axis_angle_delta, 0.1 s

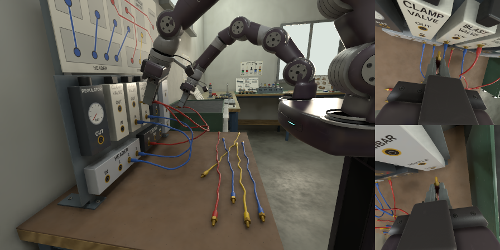R 589 -334 181, 43 19 -88, 1 -98 -21, 12. L 582 99 266, 44 -17 -88, 1 -98 20, 12. Base. Camera 335 647 330, 22 -94 -25, -98 -21 -4

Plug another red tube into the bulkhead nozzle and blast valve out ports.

right position: 1.3 1.9 -0.7; rotation: -0.26 -0.96 0.01 0.4; gripper: 0.0
left position: 0.0 0.0 0.0; rotation: -0.48 0.54 -0.69 0.1; gripper: 0.0
base: 0.0 0.0 0.0
